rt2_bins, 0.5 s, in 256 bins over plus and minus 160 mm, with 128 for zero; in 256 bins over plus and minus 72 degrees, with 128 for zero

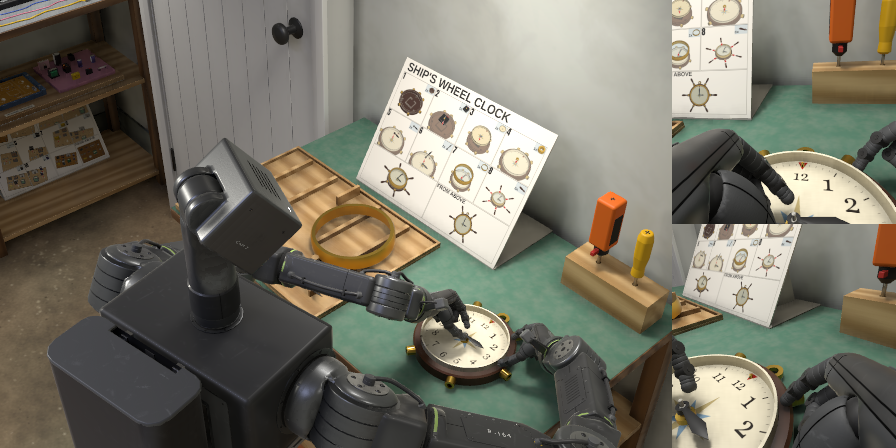R 570 -193 833, -13 66 -74, 98 20 1, 41, tips 17 3 104, 15 75 106, 5 37 61, -8 34 54, -18 33 49. L 548 -106 850, 19 -55 -81, -96 -28 -4, 8, tips 13 -25 105, 13 -54 105, 6 -37 63, -8 -34 56, -18 -33 50. Base. Camera -530 -652 2054, 61 48 -63, 61 -79 -1

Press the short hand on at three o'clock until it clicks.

0 128 128 128 128 128 128 134 128 128 128 128 128 128 128 128 128 128 128 128 128 128 128 128 127 130 153 132 110 230 128 128 128 128 128 128 128 128 128 128 128 128 128 128 128 128 128 128
